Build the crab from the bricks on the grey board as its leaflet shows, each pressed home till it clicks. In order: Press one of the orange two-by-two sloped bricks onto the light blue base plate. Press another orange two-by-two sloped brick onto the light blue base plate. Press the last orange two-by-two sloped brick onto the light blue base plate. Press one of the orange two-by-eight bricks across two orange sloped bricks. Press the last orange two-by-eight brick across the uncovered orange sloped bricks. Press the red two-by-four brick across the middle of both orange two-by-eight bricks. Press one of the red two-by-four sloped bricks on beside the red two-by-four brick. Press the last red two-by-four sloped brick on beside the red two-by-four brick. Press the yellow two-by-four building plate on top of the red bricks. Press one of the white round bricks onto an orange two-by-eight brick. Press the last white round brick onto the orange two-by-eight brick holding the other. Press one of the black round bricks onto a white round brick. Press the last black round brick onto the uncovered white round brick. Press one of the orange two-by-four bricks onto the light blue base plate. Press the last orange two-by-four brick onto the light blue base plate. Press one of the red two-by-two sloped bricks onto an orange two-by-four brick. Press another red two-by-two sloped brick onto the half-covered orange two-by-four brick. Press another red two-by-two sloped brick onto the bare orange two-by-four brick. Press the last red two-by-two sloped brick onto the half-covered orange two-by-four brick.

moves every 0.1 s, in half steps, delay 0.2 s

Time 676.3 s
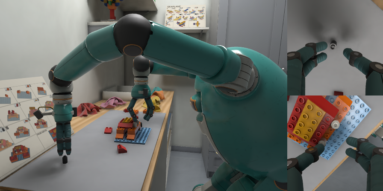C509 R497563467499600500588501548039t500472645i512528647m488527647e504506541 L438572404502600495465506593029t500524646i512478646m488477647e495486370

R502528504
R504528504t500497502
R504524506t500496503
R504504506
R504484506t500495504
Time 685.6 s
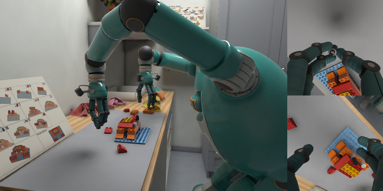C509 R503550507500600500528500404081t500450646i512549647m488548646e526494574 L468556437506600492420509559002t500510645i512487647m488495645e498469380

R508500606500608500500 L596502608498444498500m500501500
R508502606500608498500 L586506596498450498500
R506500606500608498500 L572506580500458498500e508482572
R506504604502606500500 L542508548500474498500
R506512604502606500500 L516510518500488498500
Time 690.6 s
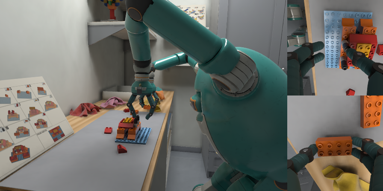C509 R509570572500600500409500542059t500461645i512536647m488536647e577491596 L500556462501600501401501517042t500532647i512472647m488472646e500461396

L500500500500500500500t500496498
Lt500497499
hold
R500498498 L500498500t500504500i500496500m500495500
R500488496500498500500 L498494500t500507500i500493500m500493500
R498476488500492500500 L492490498
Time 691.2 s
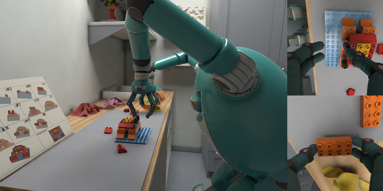C509 R509570572500600500409500542059t500461645i512536647m488536647e577490596 L500556461501600501401501517041t500530646i512472647m488472646e500461396

R498460454500470500500 L466490488500498500500
R498454412500446500500 L438494476500494500500
R496466378500428500500e436506492 L408508462498492500500
R496486360500416498500e406514486 L388524456498490502500
R494496354498410498500e388518476 L382550456500490502500
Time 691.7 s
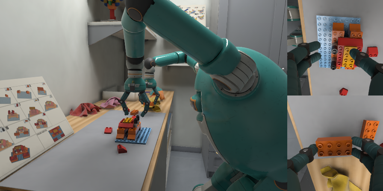C509 R509561555500600500400500508059t500461645i512536647m488536647e570491596 L487555457501600501401501514053t500536646i512466647m488466646e499464390

R496502354498410498500e376522462 L392570458500492502500
R496502354498410500500e368520442 L424560468498494502500
R496500352498410500500 L458536484
R496500352498412498500 L484516496
R494500356498414498500 L496506498
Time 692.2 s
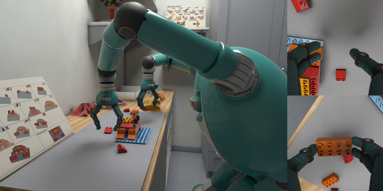C509 R506561515501600500428501430059t500461645i512536647m488536647e536496583 L464568448501600500400501507053t500536646i512466647m488466646e493476388

R496504368498422500500 L500500500
R498512392498436500500
R498536436498460500500e460522444
R498556474498484500500
R500552496
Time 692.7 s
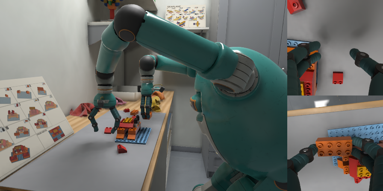C509 R505564484503600500483501401059t500461645i512536647m488536647e512502558 L463569447500600500400500507053t500536646i512466647m488466646e493476388

R502536500498500500500
R500518500
hold
hold
hold
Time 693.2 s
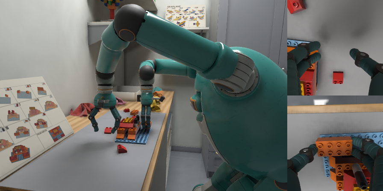C509 R505572484503600500485500401059t500461645i512536647m488536647e512507558 L463569448500600500400500507053t500536646i512466647m488466646e493476388

R502504500
R502510500502500502500
R500514500
R500514500
R500512500
R500512500
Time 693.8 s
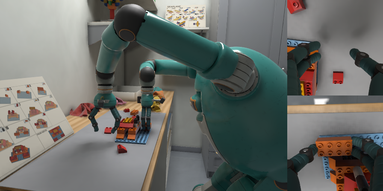C509 R505575484502600500485501401059t500461645i512536647m488536647e511509557 L463569448500600500400500507053t500536646i512466647m488466646e493476388

hold
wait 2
R502506502
R502506502500502498500
hold
R500506502
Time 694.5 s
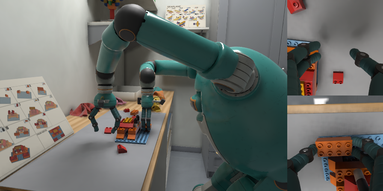C509 R505576484502600500484500401059t500460645i512536646m488536646e511509557 L463569448500600500400500507053t500536646i512466647m488466646e493476389

hold
R500506500
hold
R502506500
hold
R502506502
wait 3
Rt500507499i500494499m500494499
R500504502t500499500i500499500m500499500
R500500502t500498500i500501500m500501500
R500496502t500497500i500503500m500503500
R500492502t500497500i500504500m500504500
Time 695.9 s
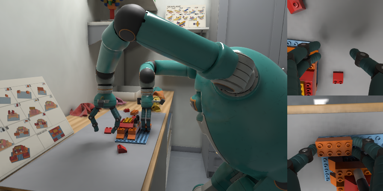C509 R505576484502600500484500401062t500459645i512537646m488537646e511509557 L463569448500600500400500507053t500536646i512466647m488466646e493476388

R500484498t500495500i500507500m500507500
R500478488502500502500t500497500
R498476478t500499500i500504500m500504500
R494484460500500502500
R492494450498500504500
